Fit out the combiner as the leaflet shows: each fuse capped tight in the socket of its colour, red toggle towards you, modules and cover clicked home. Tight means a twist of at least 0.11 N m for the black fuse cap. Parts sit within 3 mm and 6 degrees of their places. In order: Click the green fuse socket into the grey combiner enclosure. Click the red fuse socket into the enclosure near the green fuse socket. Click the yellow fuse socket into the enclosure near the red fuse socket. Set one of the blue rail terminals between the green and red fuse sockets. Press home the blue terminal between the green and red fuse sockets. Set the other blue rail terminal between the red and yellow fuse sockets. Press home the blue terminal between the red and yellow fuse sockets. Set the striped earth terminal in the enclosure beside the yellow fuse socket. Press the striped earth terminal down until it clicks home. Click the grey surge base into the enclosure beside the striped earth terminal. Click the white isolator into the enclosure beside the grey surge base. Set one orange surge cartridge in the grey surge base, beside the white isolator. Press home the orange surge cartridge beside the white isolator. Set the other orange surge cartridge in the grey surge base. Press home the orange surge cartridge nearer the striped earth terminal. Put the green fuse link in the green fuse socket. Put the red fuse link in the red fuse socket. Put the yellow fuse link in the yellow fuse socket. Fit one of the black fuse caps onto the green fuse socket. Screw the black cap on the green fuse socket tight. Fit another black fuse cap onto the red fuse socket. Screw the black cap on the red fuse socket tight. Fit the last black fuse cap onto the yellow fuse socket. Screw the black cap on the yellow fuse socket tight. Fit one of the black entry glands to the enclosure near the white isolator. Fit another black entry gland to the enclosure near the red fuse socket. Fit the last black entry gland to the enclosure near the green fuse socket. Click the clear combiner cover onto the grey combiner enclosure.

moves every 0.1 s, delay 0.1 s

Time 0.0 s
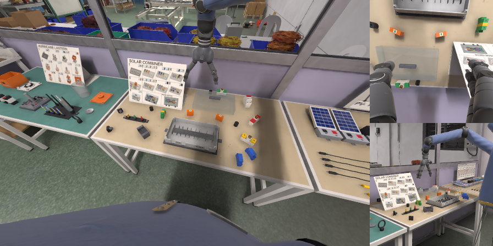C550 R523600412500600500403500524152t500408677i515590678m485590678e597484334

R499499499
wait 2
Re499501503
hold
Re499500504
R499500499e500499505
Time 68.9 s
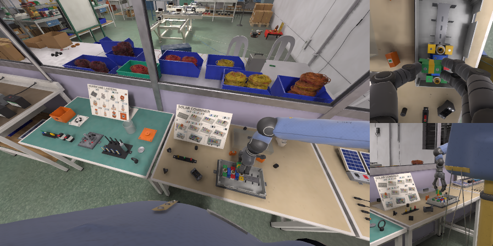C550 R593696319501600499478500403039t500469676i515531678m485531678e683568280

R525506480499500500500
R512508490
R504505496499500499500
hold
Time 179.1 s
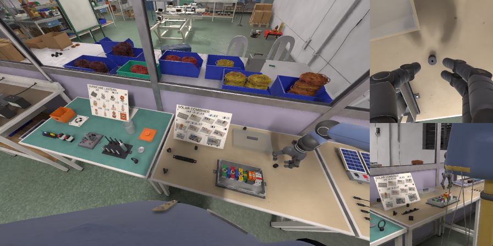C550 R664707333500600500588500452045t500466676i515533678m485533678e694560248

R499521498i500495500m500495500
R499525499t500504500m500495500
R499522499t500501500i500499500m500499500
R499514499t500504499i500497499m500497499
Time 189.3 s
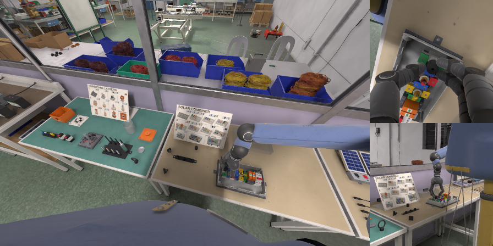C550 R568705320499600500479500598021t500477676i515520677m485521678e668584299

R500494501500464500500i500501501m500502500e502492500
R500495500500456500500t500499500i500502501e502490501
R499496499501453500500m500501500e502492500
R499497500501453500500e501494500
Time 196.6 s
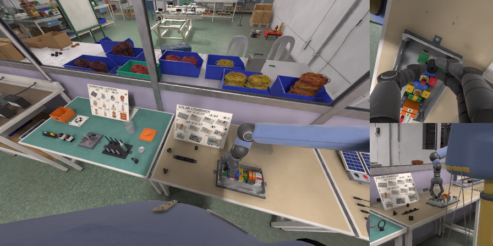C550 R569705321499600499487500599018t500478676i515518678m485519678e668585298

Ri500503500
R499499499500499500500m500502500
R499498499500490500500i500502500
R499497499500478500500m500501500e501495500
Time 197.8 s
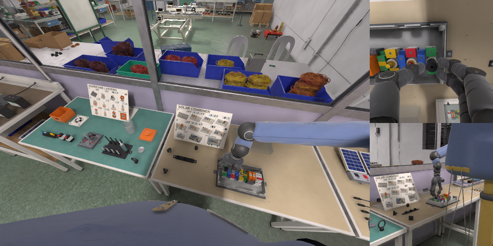C550 R569704321500600500401500515025t500475677i515523678m485523678e668579301

R499499500500454500500e501494501
R499499500501454500500
R498499500501454500500
R498499499500454500500e500493502
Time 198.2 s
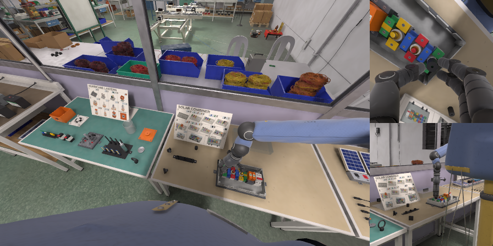C550 R569704321500600500415500447025t500475677i515523678m485523678e667578302

R498498500500454500500
R498498500500454500500
R499499499500454500500
R499499500500454500500e500493502
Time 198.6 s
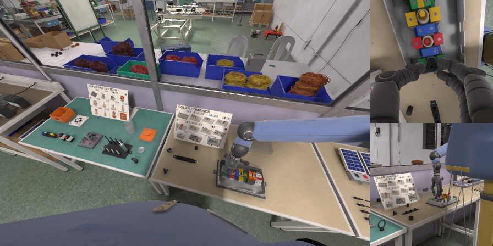C550 R569704321500600500470499405025t500475677i515523678m485523678e666575304

R499499500500453500500
R498499499500454500500
R498499499501454500500e501493501
R498498499501454500500
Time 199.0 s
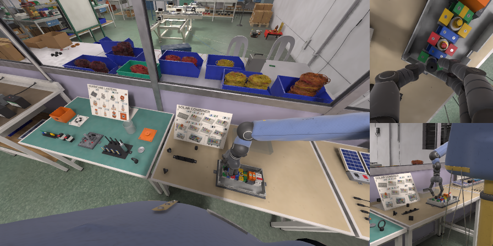C550 R568704321500600499540500408025t500475677i515523678m485523678e665572306

R498498499500454500500
R498499499500453500500
R499499499500453500500e501493501
R499499499500454500500
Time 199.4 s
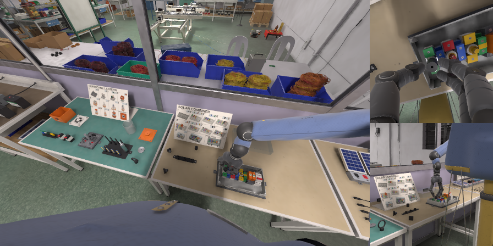C550 R568704321500600500590500457025t500475677i515523678m485523678e664570308

R499498499500454500500
R499498498500454500500e502493500
R499499498500454500500
R499500499500457500500
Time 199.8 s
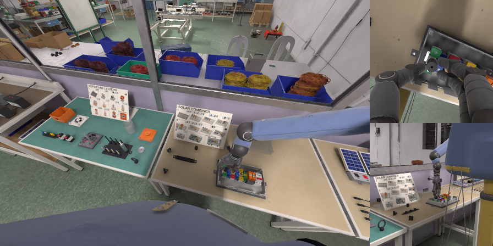C550 R568704321500600500597500526025t500475677i515523678m485523678e663567310

R499501499500465500500e502495500
R499502499500475500500t500505500i500496500m500495500
R498503499500488500500
R498502499t500505500i500496500m500495500
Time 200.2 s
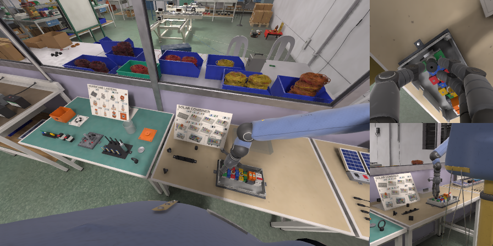C550 R568705321500600500574500567021t500477677i515521678m485521678e662566311

R499500499500500500500t500499500i500496500m500495500
Rt500498500i500496500m500499500
Ri500499500
Rt500506498i500499499m500497498
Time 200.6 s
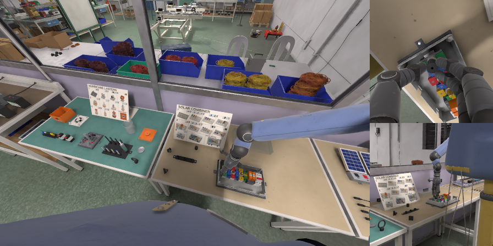C550 R568705321500600500574500568018t500478677i515518678m485518678e662566311

Rt500511497i500495498m500493498
hold
R499499499500509500500i500494498
R499500500500521500500m500493497
R499500500500532500500
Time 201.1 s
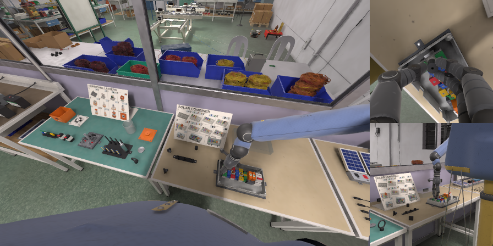C550 R568705321500600500583500556015t500480676i515517677m485517678e663567310

R499499500500541500500t500509497e503506494
R499499500500546500500t500510496i500493498m500492497
R499500500500546499500t500511496m500491497
R499500500500546499500e503506496
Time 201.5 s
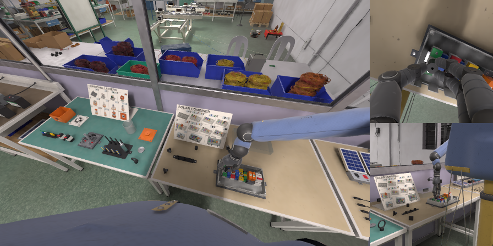C550 R568706321500600500600500493014t500480676i515517677m485517678e664570308

R499499501500547500500
R499499500500547500500
R499499500500546500500e504507493
R499499500500546500500
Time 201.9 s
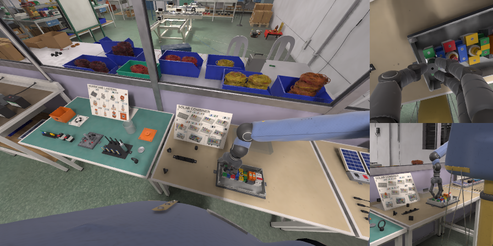C550 R568705321500600500571500429014t500480676i515517677m485517678e665573306

R499499500500546500500
R499499500500546499500e504505495
R499499499500546499500
R499500499500547500500e504505493
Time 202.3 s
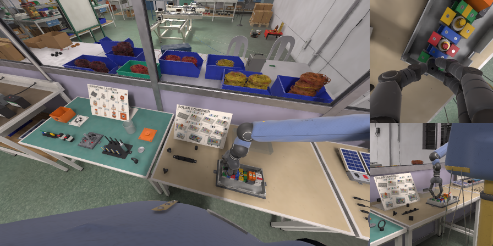C550 R568706321500600500508500400014t500480676i515517678m485517678e666576305

R500500499500547500500
R500499499500546500500
R500499499500546500500
R500499499500547500500e502505494
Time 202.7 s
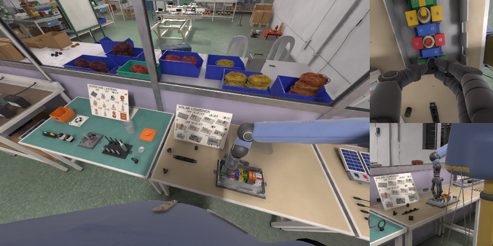C550 R569706321499600500440500420014t500481676i515517678m485517678e667579302

R499499499500546499500
R499499499500546499500
R499499499500547500500e503506493
R499499498500546500500
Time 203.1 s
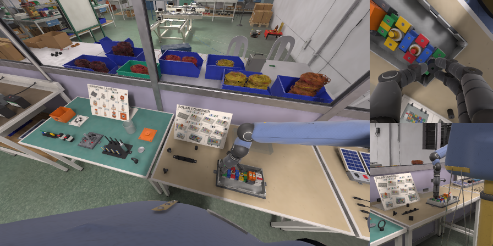C550 R569706321500600500402500479014t500481676i515517678m485517678e668581301

R499499499500546500500
R499499499500547500500e502505494
R499499499500546500500
R498499499500546500500
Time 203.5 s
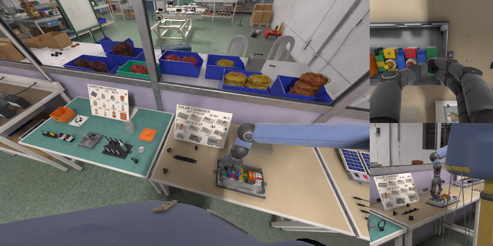C550 R569706321500600500412500547014t500481676i515517678m485517678e668583299

R498499499500547499500e503506495
R498499499500546499500
R498499499500543500500e503502495
R499499499500537500500
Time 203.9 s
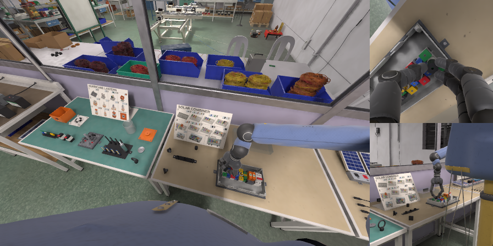C550 R569706320500600500462500593014t500481676i515517678m485517678e668586298

R499499500500527500500t500507497i500495498m500494498
R499499500500513500500t500502500i500499500m500498500
R499498499t500499500i500501500m500501500
Rt500498500i500503500m500503500
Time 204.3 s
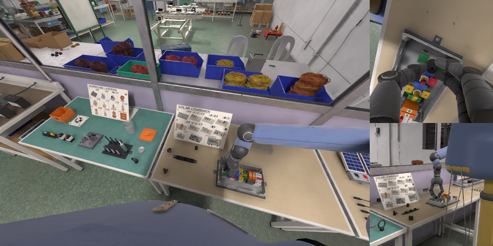C550 R569706320499600500486500599016t500479677i515517678m485518678e668586298

Rt500497500i500504500m500504500
hold
Rt500498500m500502500
Ri500502500m500502500
hold
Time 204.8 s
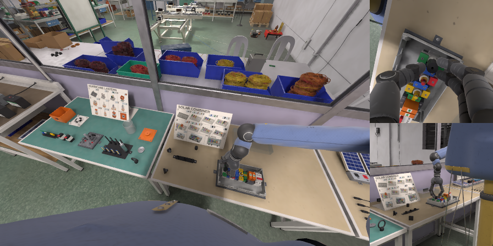C550 R569706320499600500486500599024t500476677i515522678m485523678e668586298

hold
Ri500501500
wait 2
R499498500500488500500
R499498500500475500500
R499497500500464500500e501493501
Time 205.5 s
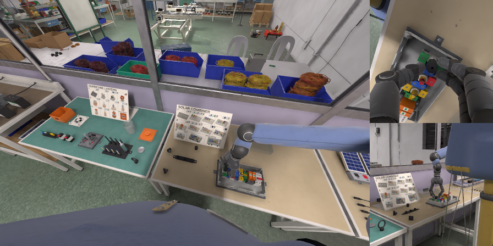C550 R569705320499600500468500595025t500476677i515523678m485523678e668586298

R499496500500456500500
R499495501500453500500
R500496500500453500500e502493500
R500497499501454500500e502492500
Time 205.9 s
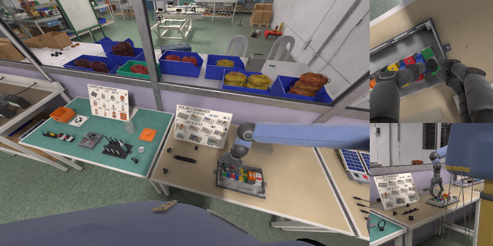C550 R569704321500600499414500552025t500476677i515523678m485523678e668583299

R499499499500454500500
R499499500500454500500
R499498501500454500500e502494500
R499498500500454500500
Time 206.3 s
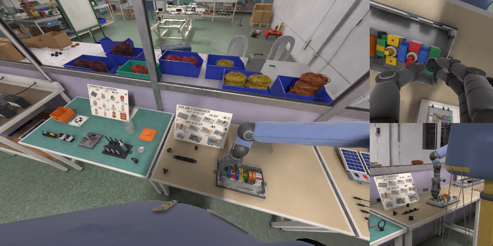C550 R569704321500600500401500484025t500476677i515523678m485523678e668580301

R498499500500454500500e501495501
R498499500500454500500
R498499500500454500500e501493502
R498499499500454500500
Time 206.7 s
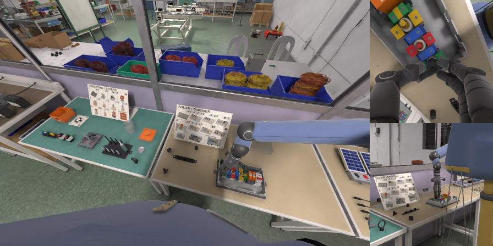C550 R569704321500600500436500424025t500476677i515523678m485523678e667578303

R498498500500454500500
R499498500500453501500e501494499
R499499499500454501500
R499499499501454500500e500494501
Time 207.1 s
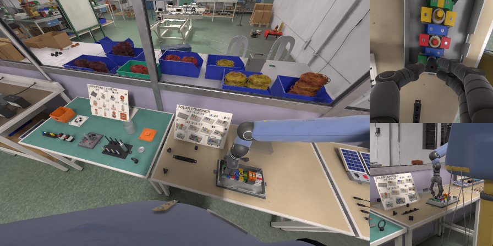C550 R569704321500600499501499400025t500476677i515523678m485523678e666575304

R498499499501454500500
R498499499500454500500
R498499499500454500500e500493502
R498499499500454500500
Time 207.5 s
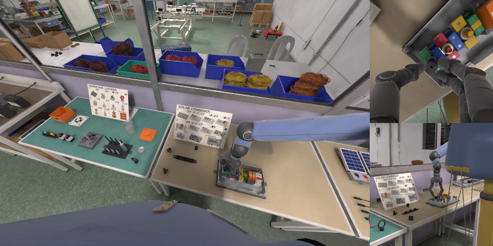C550 R568704321500600500566500425025t500476677i515523678m485523678e665573306

R498499499500458500500
R499501499500465500500
R499502499500477500500t500506500i500495500m500494500e503499498
R498503499500490500500
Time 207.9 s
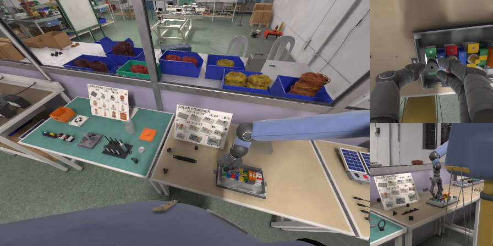C550 R568705321500600500595500468023t500476677i515522678m485522678e664571307

R498502500
Rt500499500i500495500m500494500
Rt500505498i500497499m500496498
Rt500514495i500491497m500490496
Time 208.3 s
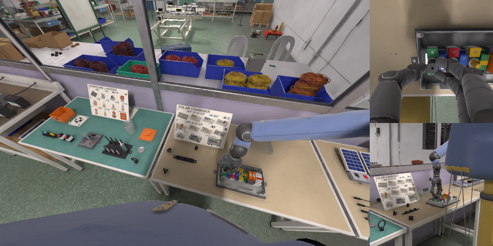C550 R568706321500600500595500470017t500479677i515518678m485517679e664572308

Rt500523490i500486494m500485493
R499499499500506500500t500521491i500487495m500486494
R499499500500517500500t500521491i500486495m500484494
R500500500500529500500i500486494e505502494
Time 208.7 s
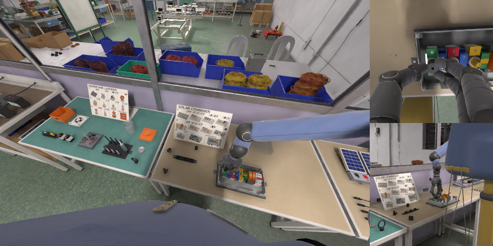C550 R568706321500600499591500458013t500481676i515516677m485517678e664573307

R500499500500539500500m500483493
R499499500500544500500t500522490i500486494m500482493
R499499499500546499500
R499499499500547499500e503506495
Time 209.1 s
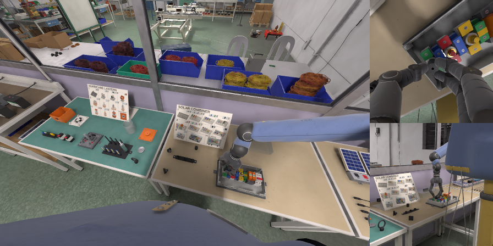C550 R568706321500600499548500412013t500482676i515516677m485517678e665575305

R499500499500546500500
R499499499500546500500
R500499499500546499500e504505494
R499499499500547499500
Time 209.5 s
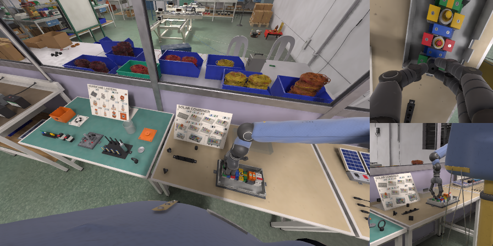C550 R569706322500600500479500402013t500482676i515516677m485517678e666578303

R499499499500547499500e503505495
R499499499500546500500
R499499499500545500500
R499499499500538500500e503504494
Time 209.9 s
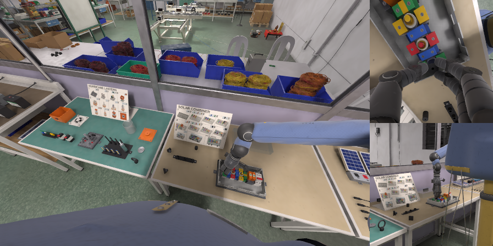C550 R569706321499600500420499439013t500482676i515516677m485517678e668581301

R499499499500530499500
R499499499500525499500
R499499499500522500500
R499499499500521500500
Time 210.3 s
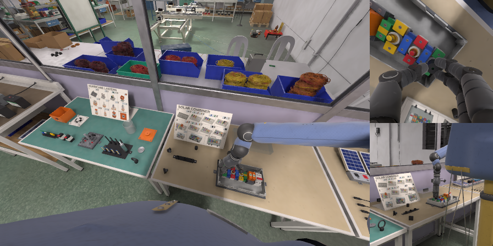C550 R569706321500600500403500476013t500482676i515516677m485517678e668582300

R499499499500522500500t500519491i500488495m500483493
R499499500500522500500t500515494i500491497m500487495e502501496
R499499500500521500500
R499499500500521499500t500516493i500490496m500485494
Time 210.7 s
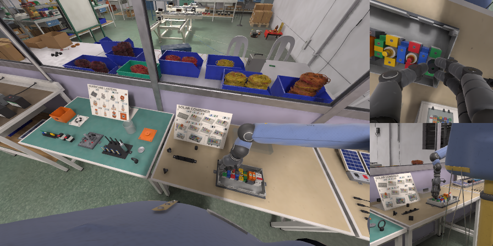C550 R569706321499600500400499509013t500482676i515516678m485518678e668583299

R499499499500521499500t500518492i500488495m500483493
R499499500500516500500t500520491i500486494m500482492
R499499500500495500500t500521490i500486494m500481492
hold
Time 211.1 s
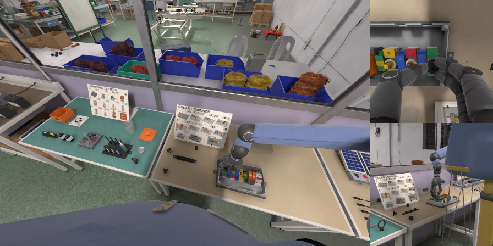C550 R569706321500600500403500524013t500482676i515516677m485517678e668584299

hold
hold
hold
R499500500500507500500
R499502500500515500500
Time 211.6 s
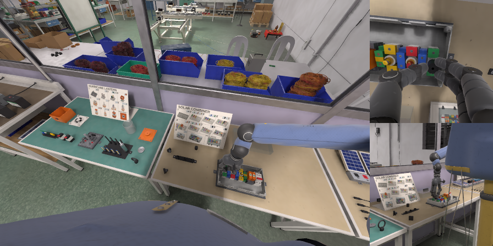C550 R569706321500600499403500525012t500482676i515516677m485517678e668584299

R499501500501518499500e501502498
R499501500501517499500
R499501500500515500500
R499501500500512500500
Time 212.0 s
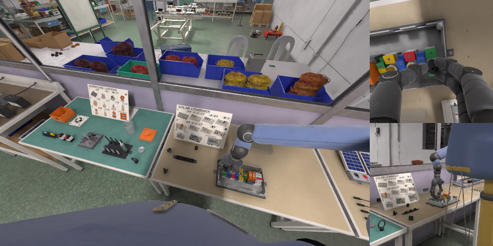C550 R569706321500600500412500548012t500482676i515515677m485518678e669585298

R499501501500507500500
hold
hold
R499499500t500511496i500493498m500490497
R499498499500499500500t500501500i500499500m500500501
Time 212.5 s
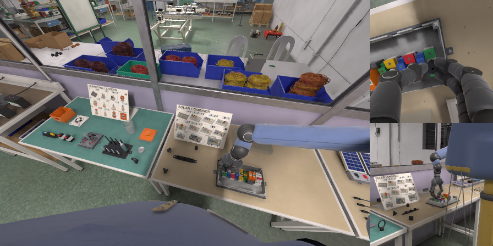C550 R569707321500600500415500552012t500482676i515515677m485518678e669586298

Rt500498500i500501500m500501500
R499498500t500497500i500503500m500502500
Rm500502499
hold
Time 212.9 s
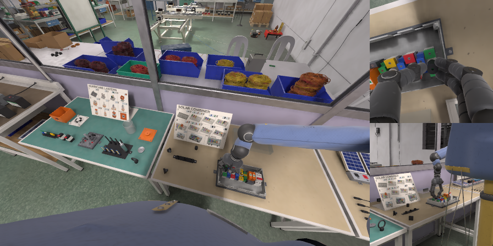C550 R569706320499600500414500552018t500478676i515517677m485521679e669585298

R499498499i500502499
R499492499e501493500
R497486501500499500500t500497500i500504500m500503500e500482506
R488486510500491500500t500488500i500512501m500511500e491483517
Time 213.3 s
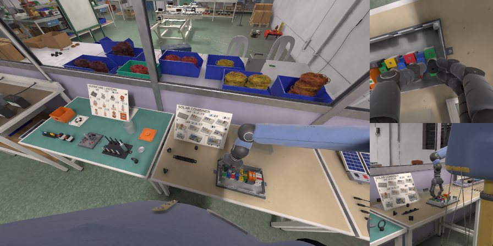C550 R569704321500600500414500552020t500478676i515520676m485522678e668581300

R479489520500482499500i500512501
R474495526500473499500
R473500528500467500500i500505501
R475502525500464500500e477498525
